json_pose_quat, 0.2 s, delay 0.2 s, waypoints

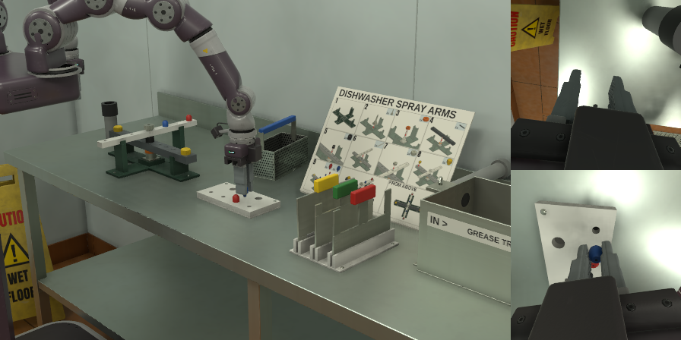R 350 -557 844, 1 0 -100, -97 -26 -1, 16. L 386 325 939, 0 0 -100, 0 -100 0, 38. Base. Camera -827 -1891 1494, 64 70 -32, 73 -68 -2
{"right": {"position": [0.350, -0.557, 0.844], "rotation": [0.001, -0.794, 0.608, -0.004], "gripper": 0.016}, "left": {"position": [0.386, 0.325, 0.939], "rotation": [0.000, -1.000, -0.002, -0.002], "gripper": 0.038}, "base": [0.000, 0.000, 0.000]}

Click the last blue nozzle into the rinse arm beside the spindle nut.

{"right": {"position": [0.350, -0.468, 0.873], "rotation": [0.003, -0.794, 0.607, 0.000], "gripper": 0.001}, "left": {"position": [0.386, 0.326, 0.939], "rotation": [0.000, -1.000, -0.002, -0.005]}}
